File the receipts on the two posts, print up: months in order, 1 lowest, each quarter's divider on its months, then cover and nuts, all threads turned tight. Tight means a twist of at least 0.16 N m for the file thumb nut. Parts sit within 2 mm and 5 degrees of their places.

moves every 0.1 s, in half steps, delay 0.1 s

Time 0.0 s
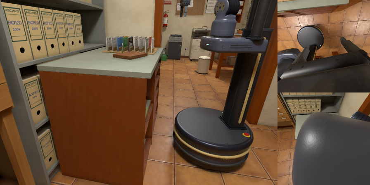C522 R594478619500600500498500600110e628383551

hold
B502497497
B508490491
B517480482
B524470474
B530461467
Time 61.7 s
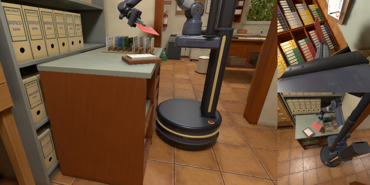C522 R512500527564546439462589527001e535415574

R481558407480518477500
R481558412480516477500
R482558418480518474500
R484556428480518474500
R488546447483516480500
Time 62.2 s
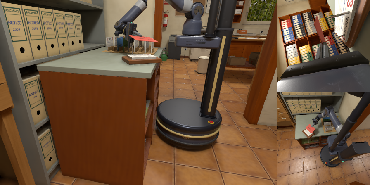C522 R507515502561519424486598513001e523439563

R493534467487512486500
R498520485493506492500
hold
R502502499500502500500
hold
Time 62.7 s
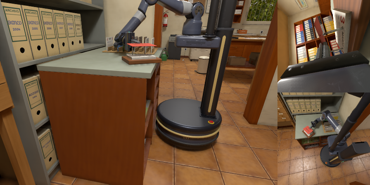C522 R505523494557505418498600505001e521453559

hold
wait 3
R502498503
hold
R504498502
hold
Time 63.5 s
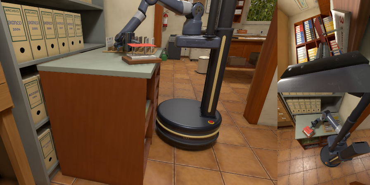C522 R505523494556505417498600505001e521453559

hold
hold
R501500502
R500502500
R502504499
R503506501
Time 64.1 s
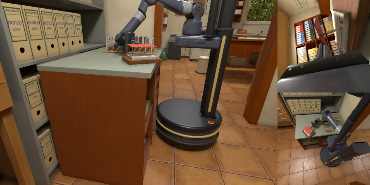C522 R504524494556505417498600505001e521453559

R503506501
R501504502
hold
hold
hold
R503510501503500501500
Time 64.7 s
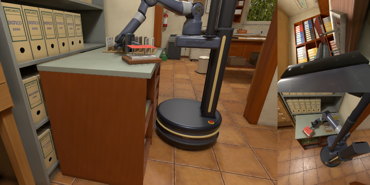C522 R504526494556505417498600505001e520455559

R503520501504500502500
R503528501504500502500
R503532501505500501500
R501528502506500503500
R502522503505500501510
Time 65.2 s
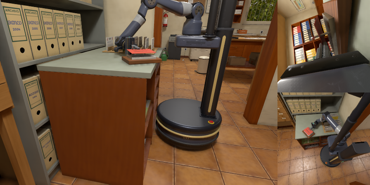C522 R505533494556510418496599510001e520459558

R503512501503500501507
hold
hold
R502498503
R498498508
R493496516
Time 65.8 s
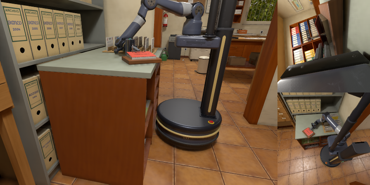C522 R505535494556511418496599511006e520460558

R486494524
R481494532501500502500
R482496536508494509500
R480496542516488519530
R472492556520482526500
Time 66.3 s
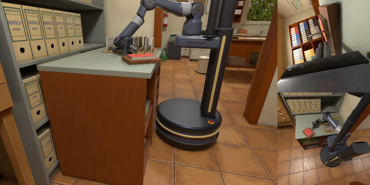C522 R500534501557515419493599513006e518460563

R463490575523480528500
R454486589527478531500
R452482593527478531500
R449476595525478532500
R447474596524478530500
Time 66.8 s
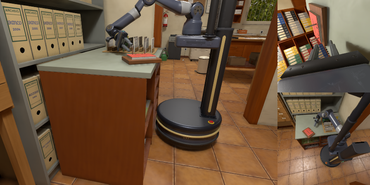C522 R489532521562547437463588530036e518452570

R447472596526478529500
R448474593527478531500
R448472593525478532500
R447472596524480530500
R447472596526480529500
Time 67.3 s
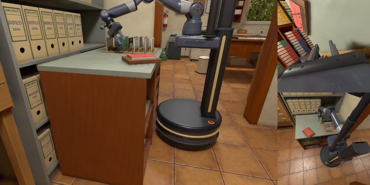C522 R473525547554576464434565537036e519446577

R444472595527478531500
R444472595526478529500
R442472596527478531500
R441480597527478531500
R442486596525478532500
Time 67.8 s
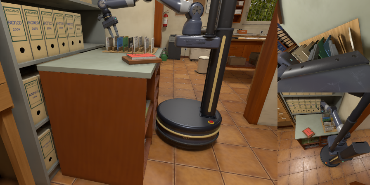C522 R456517573534594493412534534036e519443582

R449492583524478530500
R458494566523480528500
R471500545519484521500
R483500526514488515500
R494502513
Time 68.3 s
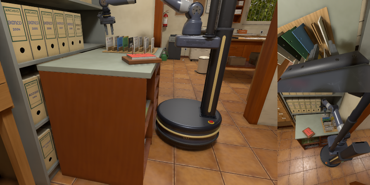C522 R442515593507598519402503520036e521437585

R500502504502498503500
hold
R502500499
hold
hold
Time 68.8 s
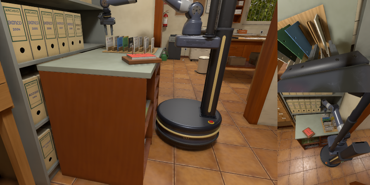C522 R442516594504598521402500518036e521436585

R503514501500502500490
R503530498500502500482
R503534498
R503524498500500500485
R503516501
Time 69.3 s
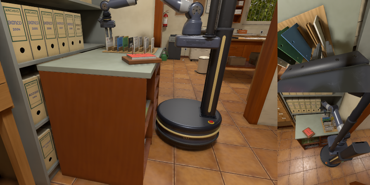C522 R442522594504598521402500519014e521439584

R503508501498500501488
hold
hold
hold
R501494502
R501480502
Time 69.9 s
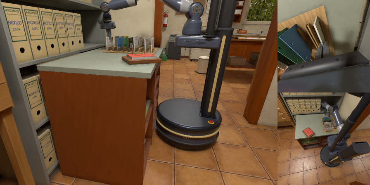C522 R442524594504598520402500519003e520440584

R503460501
R503432501
R503410501
R503396501
R505392497
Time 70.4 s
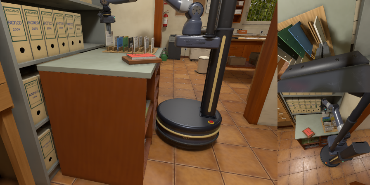C522 R442510594504598520402500519003e523434584

R514400480495502496500
R525416455486506492500
R541448428478510485500
R555480408472512479500
R563494397468514477500
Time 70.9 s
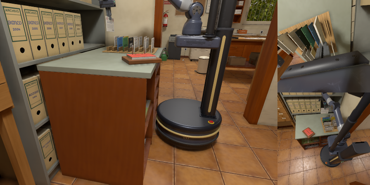C522 R447487584510599511403508523003e526428583

R564496398468516477500
R566498399469516474500
R565498400471516473500
R566498399470516471500
R567498401471516470500
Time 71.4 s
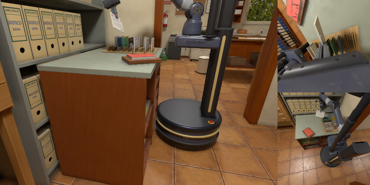C522 R466486554535591478414540530003e530421577

R568506405473518469500
R568518405472518468500
R562534411472518468500
R559546415475518468500
R555554419475516468500
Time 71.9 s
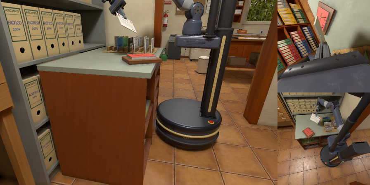C522 R483491528553569450435570529003e531421572

R552560426476516467500
R550564427477518465500
R548566431477518465500
R544568433477518465500
R540566437479518464500
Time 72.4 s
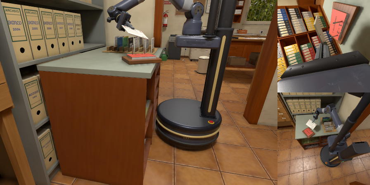C522 R496506510561541432462590520003e526431566

R534560443479518464500
R529552451481516467500
R519538466486512476500
R513524479490508483500
R507512492495506491500
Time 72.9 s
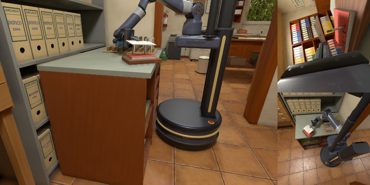C522 R504521495557508418495600506003e521451559

R503506498
R503500501500500500500
hold
hold
hold
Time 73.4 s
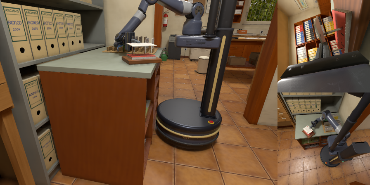C522 R505523494556505417498600505003e521452559

R503502501
R503504501
R503504501
R503504501
R503506501
R503506501
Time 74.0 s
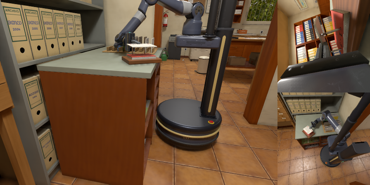C522 R505524494556505417498600505003e521453559

R503508501
R501506502
hold
hold
hold
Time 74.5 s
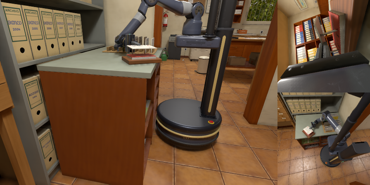C522 R505526493556505417498600505003e520455559

R503508501
R503518501503500501500
R501526502505500501500
R501528502506500503500
R501526502
R504520502504500502510
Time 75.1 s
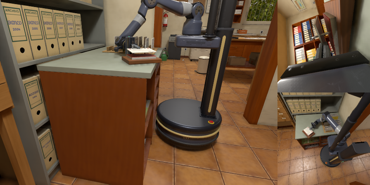C522 R505532493556509418497600508003e520458558

R504512502503500501506
R501502502
hold
R501498502
R497498506
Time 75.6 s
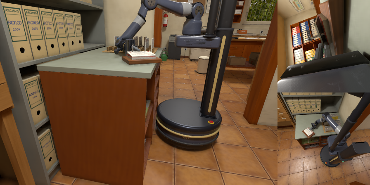C522 R505535494556510418497599510008e520460558

R493496516
R486494527
R482492533501500502500
R491490540508494509500
R500486551513488518528
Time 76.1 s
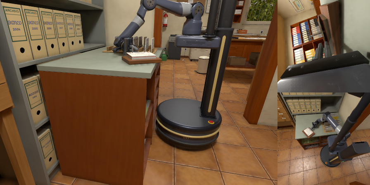C522 R501534499556512418495599511008e519460562

R503476570519484524500
R505470588522482526500
R503464597521482525500
R504464602520482523500
R504464602520482523500
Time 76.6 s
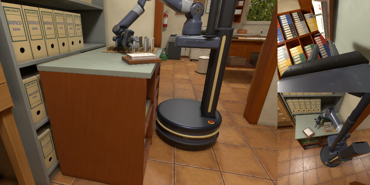C522 R501527521562538431471592525036e520443571

R503464600520482523500
R502462603521482525500
R500462604521482525500
R501464601520484523500
R501468601520484523500
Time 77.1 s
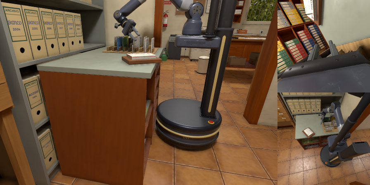C522 R500517549559564451447577535036e528424581

R500472607521482525500
R499478609521480525500
R497486610523480524500
R497494610523482524500
R498500612521482525500
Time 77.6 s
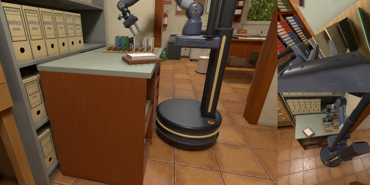C522 R499512579549584474425555537036e537411589

R498502612522482526500
R496502613522482526500
R496504613522482526500
R495508611524482525500
R493510608524482525500
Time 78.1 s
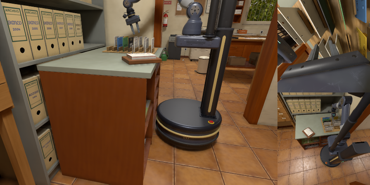C522 R497513610529596498409528532036e545404597

R493510596522480526500
R494510582522482526500
R496508558518486519500
R497504534513490514500
R498504517507496508500
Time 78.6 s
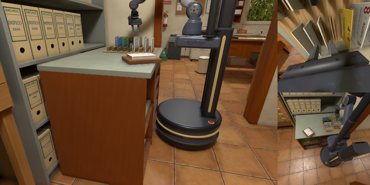C522 R495515631506598519402503520036e551400603

R500504504
hold
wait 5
R502500499
hold
hold
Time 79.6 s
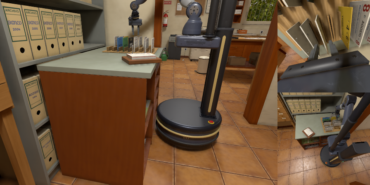C522 R495516632504598520402500519036e551400603

hold
R501514502500500500490
R501528502500498500482
R501528502
R500522500501500502487
R502514499
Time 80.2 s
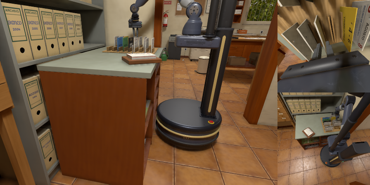C522 R495522633504598521402500518013e548403604

R502506499
hold
hold
R503500501500500500487
hold
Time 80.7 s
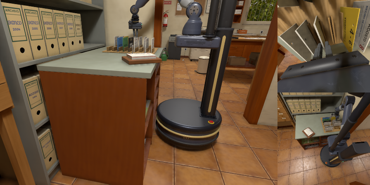C522 R495523632504598521402500518008e548403604

hold
hold
R500496500
R500482500
R503462501
R502436499
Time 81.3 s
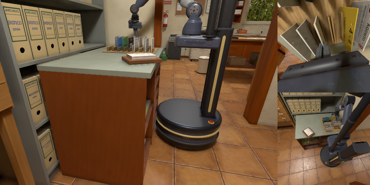C522 R495521632504598521402500518003e548402604

R503418494497502499500
R504406479492506491500
R507406464486510485500
R508416442483512480500
R510428422480514477500
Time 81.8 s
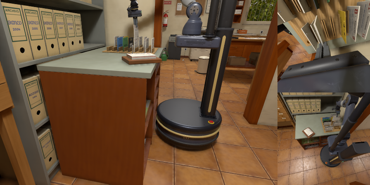C522 R496495624514598512404511524003e558394599

R512450405479516475500
R511470396479516475500
R512486389478518474500
R512496389478518474500
R511502387478516474500
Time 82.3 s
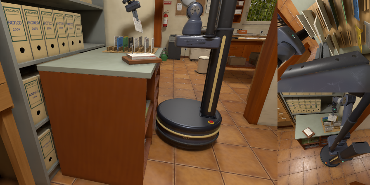C522 R499487596537592489414539534003e553396593

R510506390478516474500
R510512390478518474500
R508520391478518474500
R509528395477516476500
R509534395478516478500
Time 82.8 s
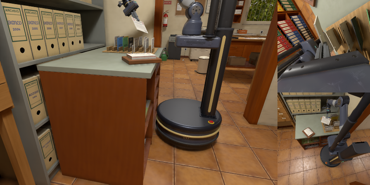C522 R501491569553578468430562536003e545402588

R508540398480516477500
R507544401481516476500
R507544404480516477500
R507544401480516477500
R505546402480516477500
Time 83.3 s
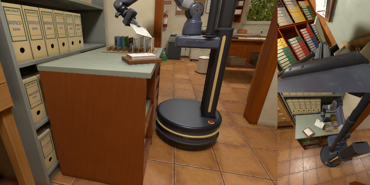C522 R503503539563555446453583530003e532417578

R505546402481518479500
R505544405482518478500
R505544402481516476500
R505544402480516477500
R505540405480516477500
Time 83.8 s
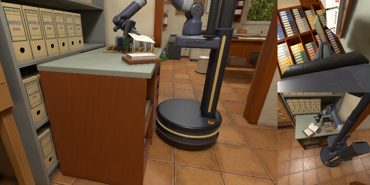C522 R504514515564533431474594521003e525431570

R504538412479518475500
R502532425479518475500
R501524446483516480500
R501516467489510485500
R503510485493506492500
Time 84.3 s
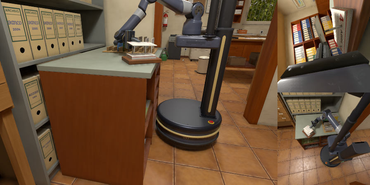C522 R505522495557508418496600507003e521449560

R502506496
hold
R503500501
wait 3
R502500503
R500504504
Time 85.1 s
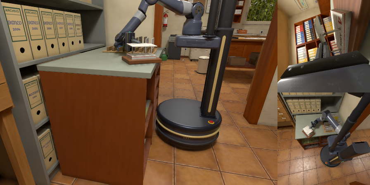C522 R505523493556505417498600505003e521453559

R500506504
R502506503
R501506502
R501506502
R503504501
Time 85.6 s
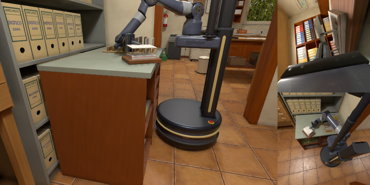C522 R504526494556505417498600505003e520454559

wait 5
R502496503
hold
hold
hold
R501506502501500502500
R501516502504500502500
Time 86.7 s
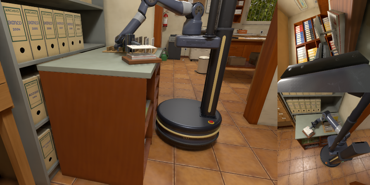C522 R505526494556505417498600505003e520455559

R503522501
R503524501505500501500
R503532501
R503540501510500506510
R503540501512500505506
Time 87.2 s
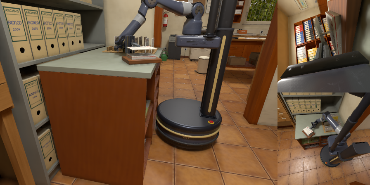C522 R505530494556506417498600506003e520458559

R501506502
hold
R502498503
R498498508
R493496516
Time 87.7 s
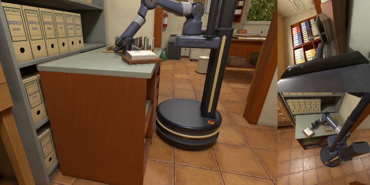C522 R504534494556510418496599510009e520459559

R486494524
R485494530501498502500
R496494533508494509500
R508492534516488519527
R518486547521482525500
